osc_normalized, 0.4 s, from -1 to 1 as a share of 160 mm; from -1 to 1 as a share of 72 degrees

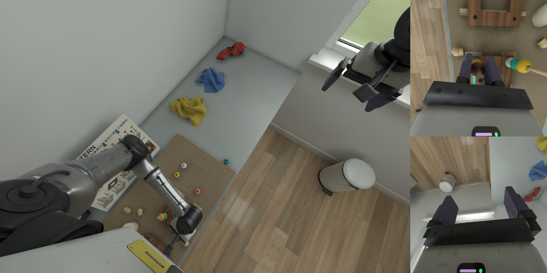R 611 -110 1448, 0 0 -100, 0 100 0, 94. L 53 72 938, -52 9 -85, 17 98 0, 27. Base. Camera 207 32 1790, 31 21 -92, 56 -83 0

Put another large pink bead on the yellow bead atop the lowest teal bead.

[0.000, 0.000, 0.000, 0.000, 0.000, 0.000, -1.00, 0.000, -0.001, -0.056, -0.003, -0.002, 0.000, 0.15, 0.000, 0.000, 0.000]
